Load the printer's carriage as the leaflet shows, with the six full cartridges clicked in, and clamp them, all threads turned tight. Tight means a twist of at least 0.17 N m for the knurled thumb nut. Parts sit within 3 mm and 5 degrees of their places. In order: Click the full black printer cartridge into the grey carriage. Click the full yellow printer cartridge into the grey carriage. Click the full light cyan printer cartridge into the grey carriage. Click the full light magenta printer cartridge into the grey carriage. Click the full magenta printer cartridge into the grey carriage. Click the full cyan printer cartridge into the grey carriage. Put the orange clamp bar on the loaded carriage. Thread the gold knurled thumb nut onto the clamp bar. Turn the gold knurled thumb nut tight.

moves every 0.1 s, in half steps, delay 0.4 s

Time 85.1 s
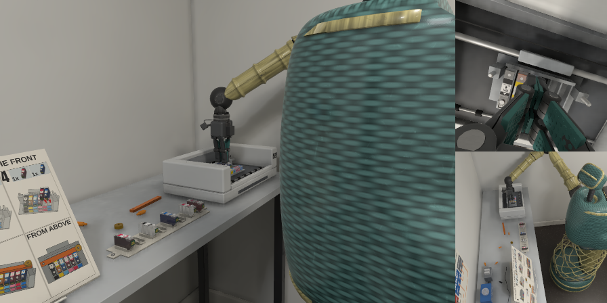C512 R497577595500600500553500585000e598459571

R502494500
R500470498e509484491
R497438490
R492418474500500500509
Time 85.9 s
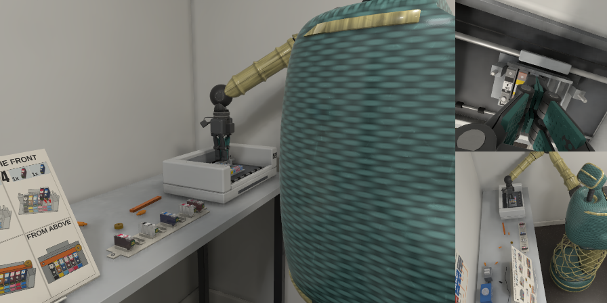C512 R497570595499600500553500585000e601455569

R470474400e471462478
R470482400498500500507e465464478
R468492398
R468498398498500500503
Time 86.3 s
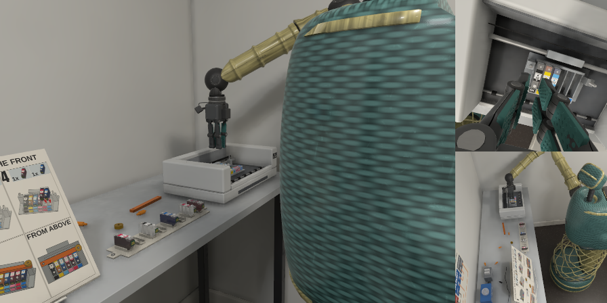C512 R491558578500600500553500585019e598445563

R470506398
R470514400e436472474
R470526402
R468536406
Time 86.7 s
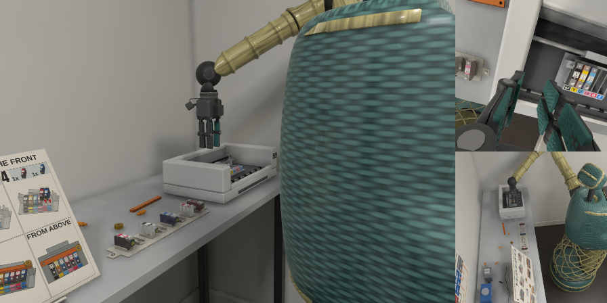C512 R485554557500600500553500585033e589438558

R473552416
R478568429e413502481
R485580449
R490580473
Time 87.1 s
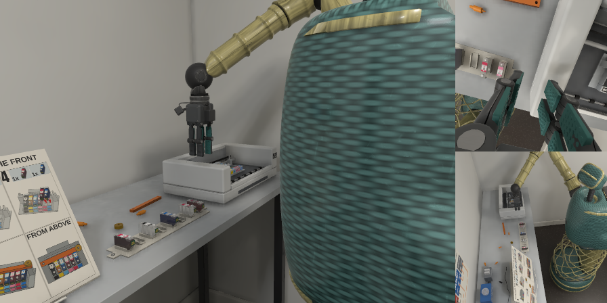C512 R478558535500600500553500585034e574433553

R497566490
R500546498
R500524498500500500500
hold
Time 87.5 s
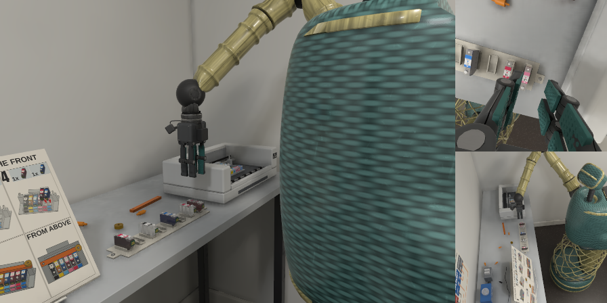C512 R474573522500600500553500585034e557435550

hold
hold
hold
hold
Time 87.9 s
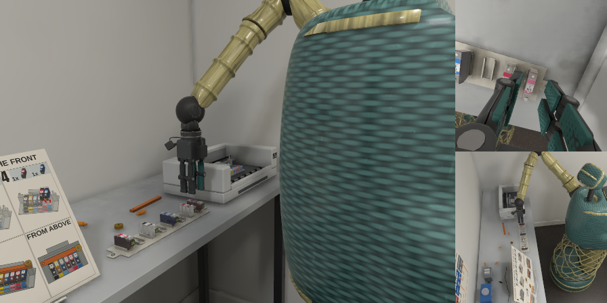C512 R474582521500600500553500585034e552438551

R498518500500500500493e484502497
R498536502500500500489
R498544502
R498538500
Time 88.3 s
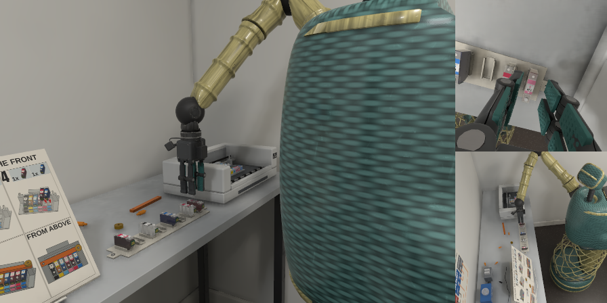C512 R474582521500600500553500585034e552438551

R500522498
hold
hold
R500498500500500502477
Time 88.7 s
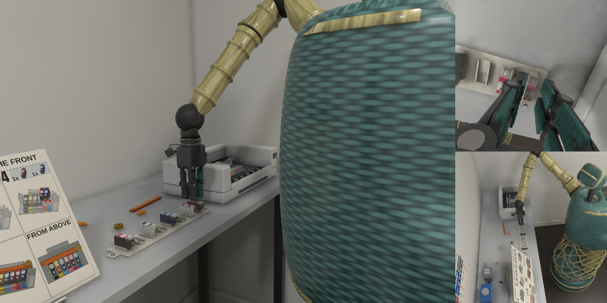C512 R474589522500600500553500585023e546441551

hold
hold
hold
hold
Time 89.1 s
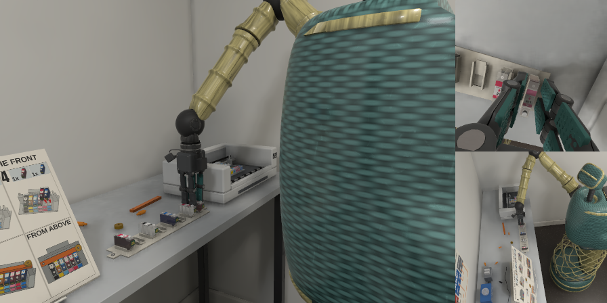C512 R474591522500600500553500585023e546441551

hold
R500480500
R500456500e528478494
R502430500e546468491
R502414502
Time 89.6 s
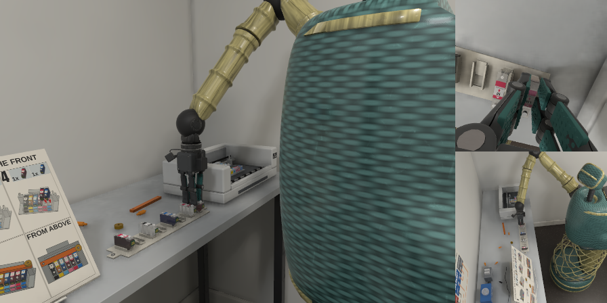C512 R474591522499600500553501585014e546441551

R505406518
R512408535500500498500e582478505
R517416553e585486509
R522426567e585496515
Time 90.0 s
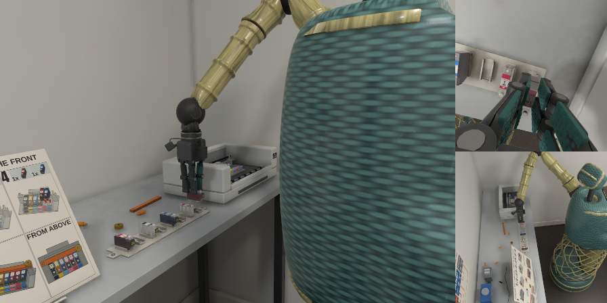C512 R474577522499600500553501585014e556435550

R525442581e581506519
R530456590e575514519
R530466594e569520520
R530474596e561522520
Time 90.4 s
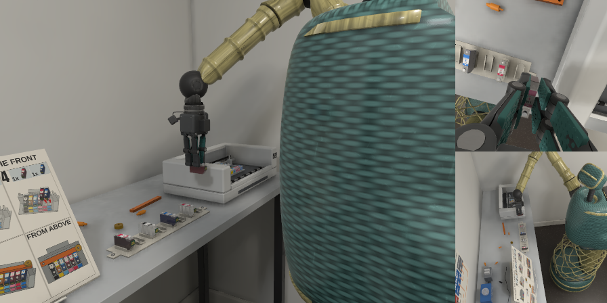C512 R477559533499600500553501585014e574432553

R532484598e553524519
R532490600
R532498600
R532504600e537530518
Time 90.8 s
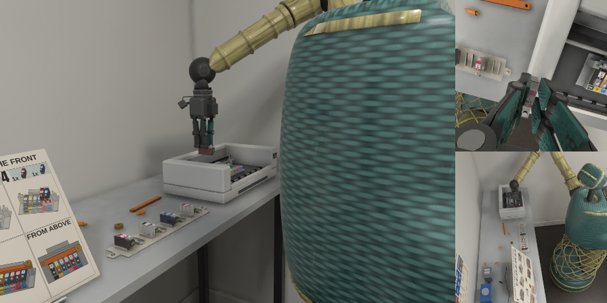C512 R484551552499600499553501585014e590437557

R532512600e529530516
R532520598e525532518
R532532596e517536521
R529544588
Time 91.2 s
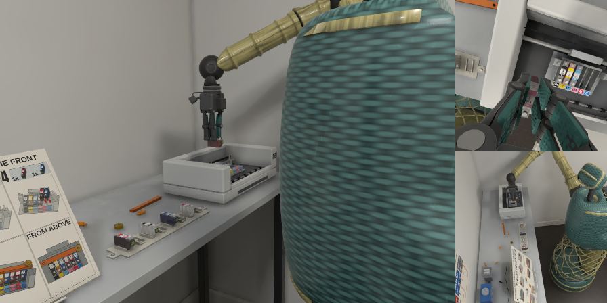C512 R491550574499600499553501585014e600444562

R520560565
R512570539
R505562518
R502544506
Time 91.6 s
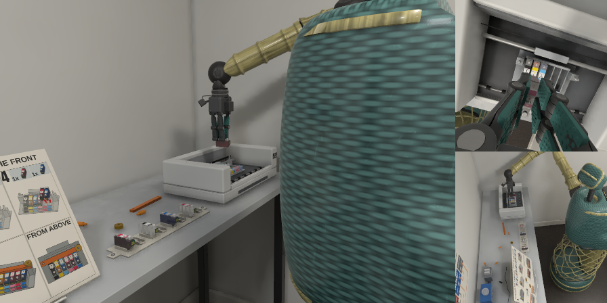C512 R497556594500600499553501585014e605452566

R500522500
R500506498
hold
hold
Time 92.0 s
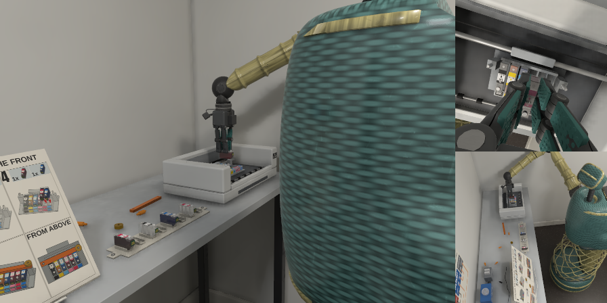C512 R499569600500600499553500585014e603458570

R500500498
R500504498
R500508498e492496498
R500510498502500500500e492496498
R498510498
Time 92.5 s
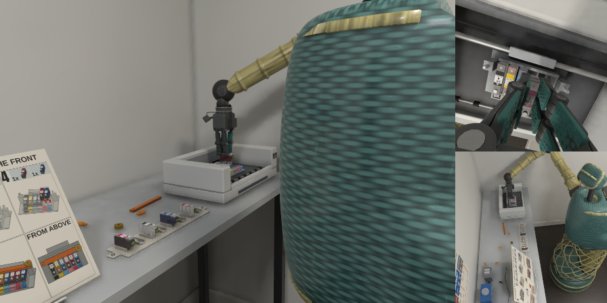C512 R499570600500600500553500585014e603458570

R498510498
R500510498
R500510498
R500510498
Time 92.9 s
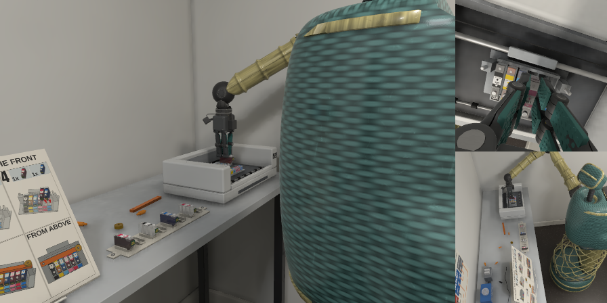C512 R499572600500600500553500585014e601458570

R500510498
R500510498
R500510500
R500512498
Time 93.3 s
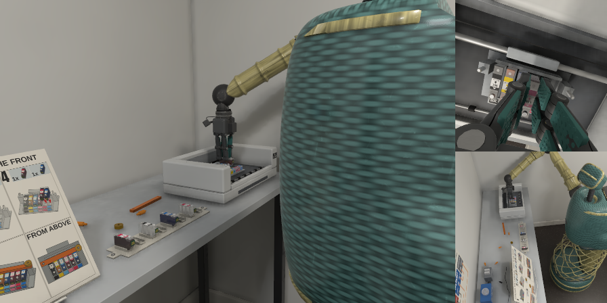C512 R499575600500600500553500585014e601459571

R500514498
hold
hold
hold
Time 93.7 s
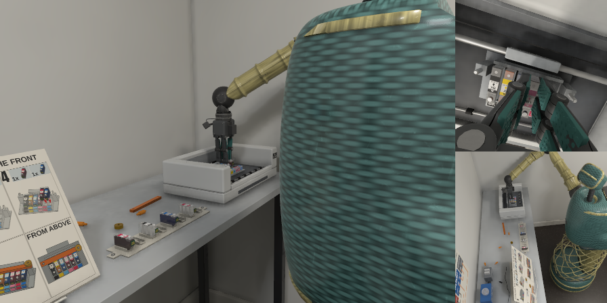C512 R499577600500600501553500585014e600460571

R500498498
hold
hold
hold
R500500498500500500510
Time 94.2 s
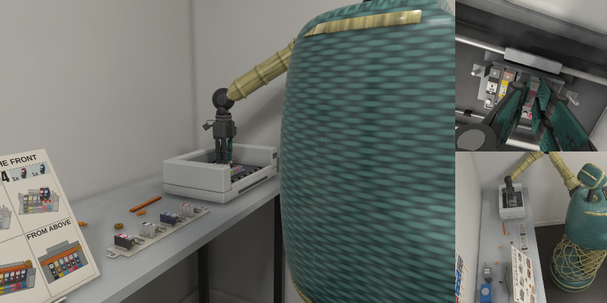C512 R499578600500600501553500585014e600460571

R500500498500500500507
hold
hold
R500496500
R500484500
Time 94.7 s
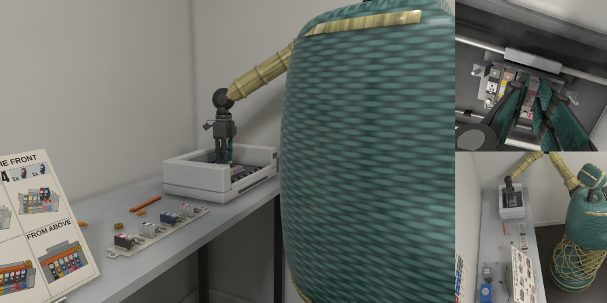C512 R499578600500600501553500585023e600460571

R500478498
R500484498
R500492498
hold
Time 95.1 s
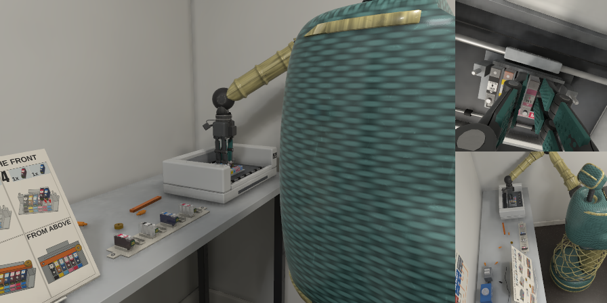C512 R499576600500600500553500585021e600460571

hold
R500500498500500500479
hold
hold
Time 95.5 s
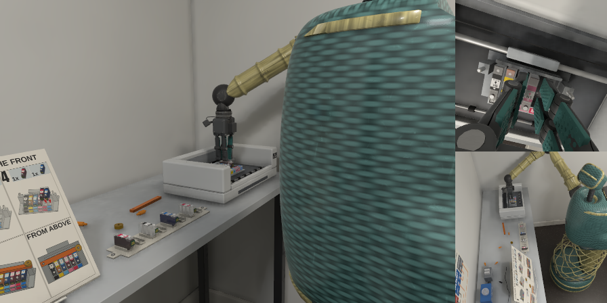C512 R499574600500600501553500585021e601459571

hold
hold
R500504500
R500512500
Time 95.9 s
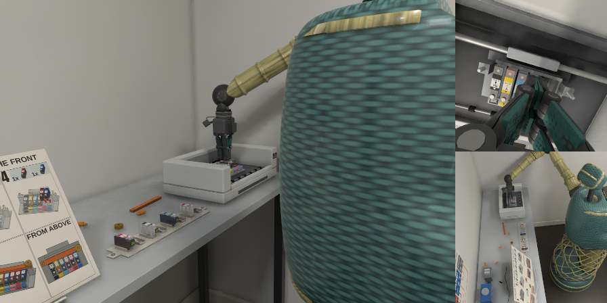C512 R499574600500600500553500585000e601459571

R500518498
R500518498
R500518498
R500524498
R500524498
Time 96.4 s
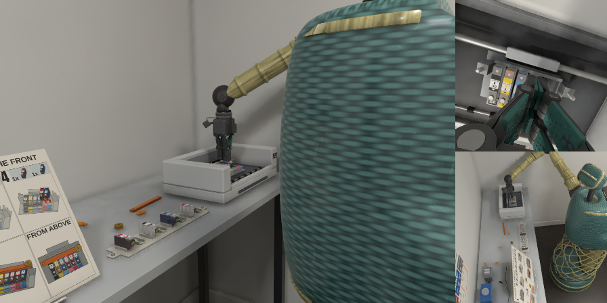C512 R499576600500600500553500585000e600460571

hold
R500516498
hold
R500514498
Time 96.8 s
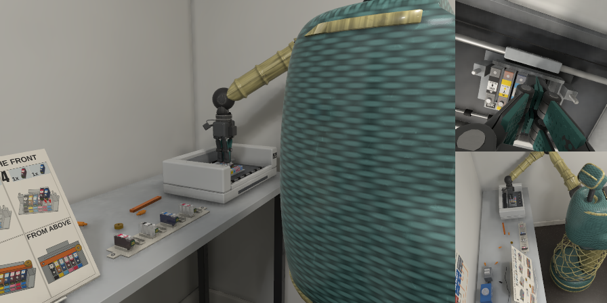C512 R499578600500600501553499585000e600461572

R500498498
R500474498
R495446488e513476487
R488428473500500500507e507464482
R475438445e495462480
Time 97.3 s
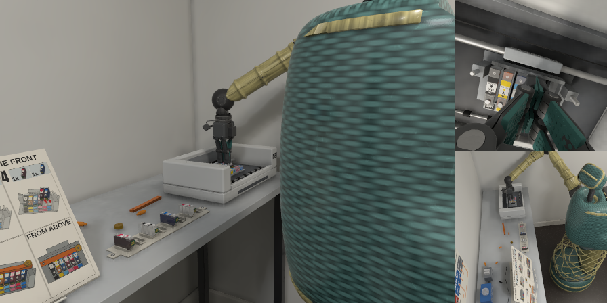C512 R499578600500600501553499585000e600461572

R463454420500500500510e479460479
R456470405e465458480
R454476401500500500504e457462481
R454484399e451464479
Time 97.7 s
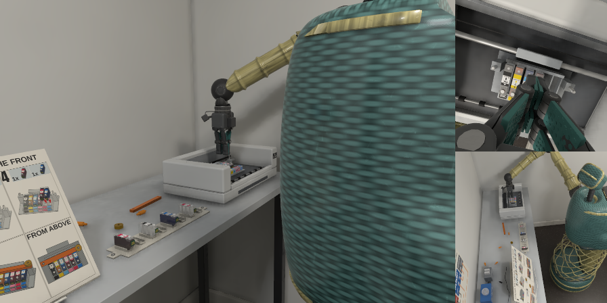C512 R496566594500600501553500585004e601455568

R452488397498500500504e447466477
R454490397
R451492395498500500504
R452496397e432470474
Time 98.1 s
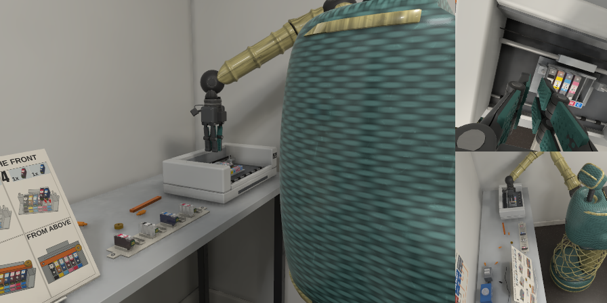C512 R487561573500600501553499585014e592445564

R452500397498500500504e428470470
R451500395e428474468
R454500397500500500505e428478466
R454502399e426480465
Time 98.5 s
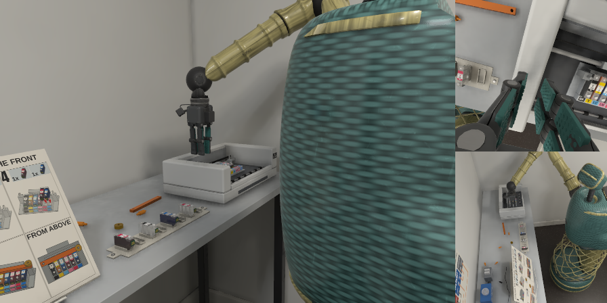C512 R477559551500600501553499585023e579438558

R454506397e423482461
R452506397e423484459
R452508397e421486457
R452510397e419490453
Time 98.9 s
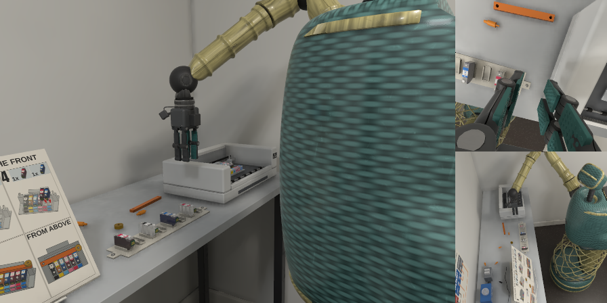C512 R467559529500600501553499585032e562433550

R452510397498500502503e421492449
R452512399e423496447
R454516399498500500500e420500445
R454518399e420504443
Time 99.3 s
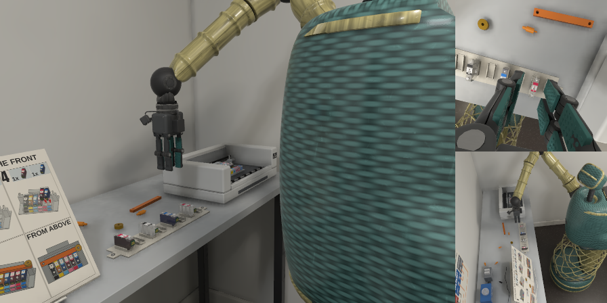C512 R456561506500600501553499584032e544429539

R452520399e422506439
R452528401e422512437
R454534403e422518437
R461544416e426524444
